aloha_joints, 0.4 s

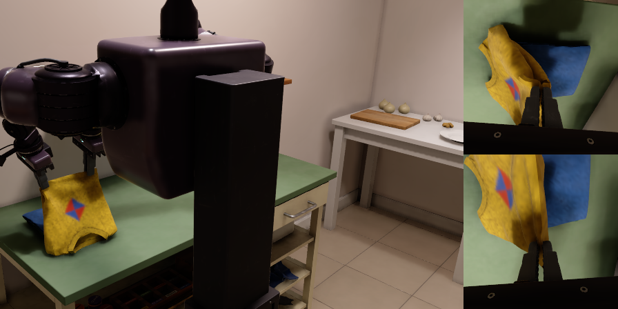R joints 103 16 -120 87 -62 1 70, 555 -75 972, 22 -4 -98, 98 2 21, 6. L joints 93 33 -108 93 -52 -2 60, 553 67 970, 22 -29 -93, 98 5 21, 3. Torso joints 814. Base. Camera -634 586 1492, 64 -69 -33, -72 -69 4
[1.616, 0.580, -1.890, 1.627, -0.908, -0.027, 1.056, 0.03, 1.790, 0.276, -2.099, 1.518, -1.080, 0.011, 1.229, 0.05, 0.814, 0.000, 0.000, 0.000]

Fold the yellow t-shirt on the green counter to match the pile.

[1.571, 0.538, -1.903, 1.516, -0.846, -0.036, 0.990, 0.00, 1.738, 0.227, -2.127, 1.407, -1.036, -0.024, 1.185, 0.04, 0.814, 0.000, 0.000, 0.000]
